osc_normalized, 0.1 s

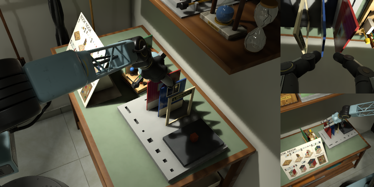R 792 -11 247, 60 18 -78, -19 98 8, 26, tips 0 -26 176, 30 124 157, 0 24 178, -30 123 159. Base. Camera 374 -700 973, 28 64 -71, 92 -40 0

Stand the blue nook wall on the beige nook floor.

[0.009, -0.010, -0.014, 0.001, -0.006, -0.003, 0.65, 0.000, 0.000, 0.000, 0.000, 0.000, 0.000, 0.000, 0.000, 0.000, 0.000, 0.000, 0.000, 0.000, 0.000, 0.000]
